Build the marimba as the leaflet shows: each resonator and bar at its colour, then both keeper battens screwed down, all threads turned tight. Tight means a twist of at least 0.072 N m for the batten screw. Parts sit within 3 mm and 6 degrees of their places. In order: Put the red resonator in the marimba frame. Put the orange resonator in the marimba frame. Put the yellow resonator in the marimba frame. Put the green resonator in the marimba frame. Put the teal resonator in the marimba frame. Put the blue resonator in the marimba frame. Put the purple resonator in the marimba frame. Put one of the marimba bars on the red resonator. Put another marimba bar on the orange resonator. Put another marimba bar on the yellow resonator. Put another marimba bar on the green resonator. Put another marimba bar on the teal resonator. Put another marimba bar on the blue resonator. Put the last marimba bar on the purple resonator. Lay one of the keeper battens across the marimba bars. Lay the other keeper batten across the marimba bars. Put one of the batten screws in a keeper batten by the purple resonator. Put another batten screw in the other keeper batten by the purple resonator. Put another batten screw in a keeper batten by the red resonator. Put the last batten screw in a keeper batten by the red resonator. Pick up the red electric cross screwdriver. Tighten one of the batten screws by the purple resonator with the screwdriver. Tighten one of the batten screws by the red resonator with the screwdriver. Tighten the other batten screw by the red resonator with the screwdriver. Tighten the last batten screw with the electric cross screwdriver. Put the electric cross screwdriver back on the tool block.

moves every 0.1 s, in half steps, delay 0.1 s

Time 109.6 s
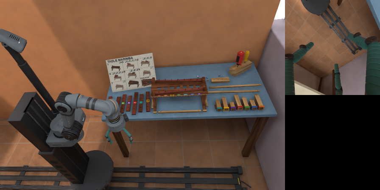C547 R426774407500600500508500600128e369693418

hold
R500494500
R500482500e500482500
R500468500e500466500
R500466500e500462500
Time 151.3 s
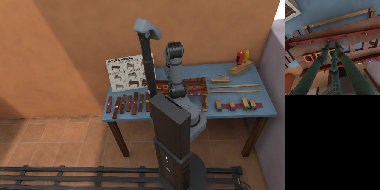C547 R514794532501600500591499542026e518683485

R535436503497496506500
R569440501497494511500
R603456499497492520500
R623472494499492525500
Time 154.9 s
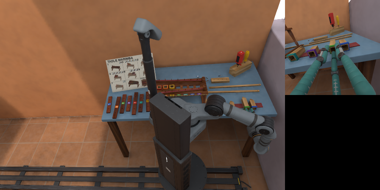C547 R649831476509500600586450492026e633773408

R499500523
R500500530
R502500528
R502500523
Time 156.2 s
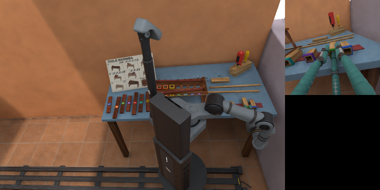C547 R649830484509500600586450493018e635772415

hold
hold
hold
hold
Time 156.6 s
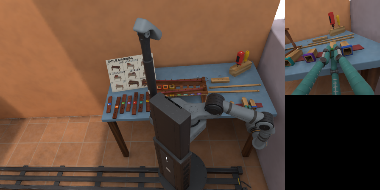C547 R649830484509500600586450493013e635772415

hold
hold
R500498500
R500480500
R498458504499498501500
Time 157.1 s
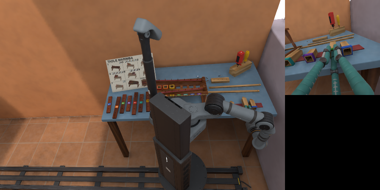C547 R650829484509500600586450492013e635771415

R485438519493484507500
R469426537487470512500
R454414551478460515500
R443406556474458516500
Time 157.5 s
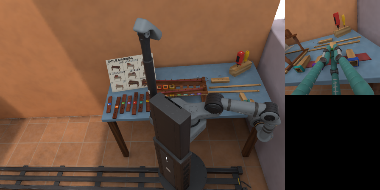C547 R644813491491511599589457513013e638748423

R437402556470460517500
R433402557467462517500
R432402556464468514500
R429402556464472512500
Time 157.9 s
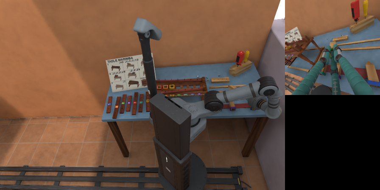C547 R630792504464533587586476545013e629716443

R427402554466478510500
R426404553464482509500
R419410551462488506500
R412414549462490503500
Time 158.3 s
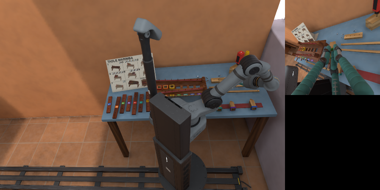C547 R615772515452553569580496559013e606694459

R402424545460492499500
R397434542458494496500
R388446539456496491500
R381458534457498486500
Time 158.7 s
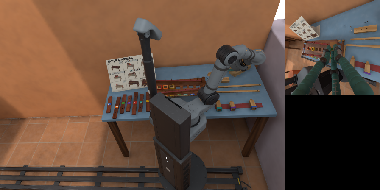C547 R593758525452574547579512560013e577684468

R375472527458500482500
R373484523458502479500
R373494517460504475500
R375504513466504472500
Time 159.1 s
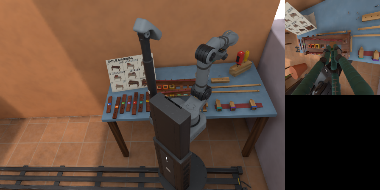C547 R566754530466592521582518554013e551683471

R378512507471506472500
R381518502474508472500
R388522498481508471500
R395524496488508473500
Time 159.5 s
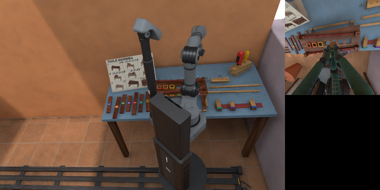C547 R540758532488599504588509547013e533683472

R415528494494506479500
R441534495498504486500
R470536498
R492530500500502500500
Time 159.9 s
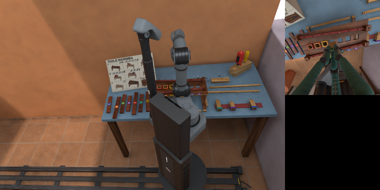C547 R527765531501600501590499544013e524683473

R501516499
hold
R500500500
R500500500
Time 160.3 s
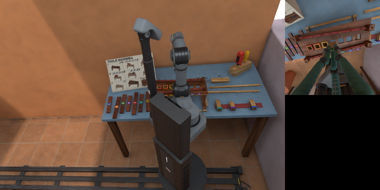C547 R527767531500600501590500543012e524683473

hold
hold
R500516500
R500534500
R499554501
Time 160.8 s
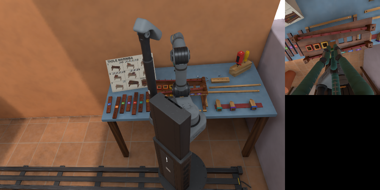C547 R527771531500600500590500543013e524683474

R497568500
R499576499
R500578500
R500568500
